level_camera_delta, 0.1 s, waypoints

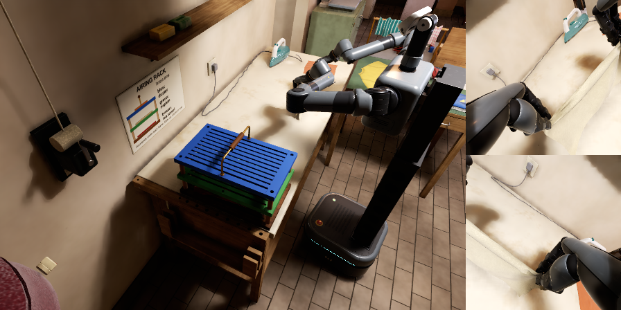R 527 882 1633, 2 100 -2, -83 2 56, 0, tips 16 37 124, 24 50 125, 6 49 125, -13 48 121. L 381 883 1434, 2 100 -1, 67 -2 -74, 0, tips 17 -38 125, 24 -50 125, 6 -48 125, -14 -43 56. Base. Camera 1885, 0 69 73, 100 0 0

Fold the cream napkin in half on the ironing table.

R485509512501496503500t504531486i498481491m500490495r500500500 L484509511499498499501t504466485i499516493m500514491r500500500 B500500500
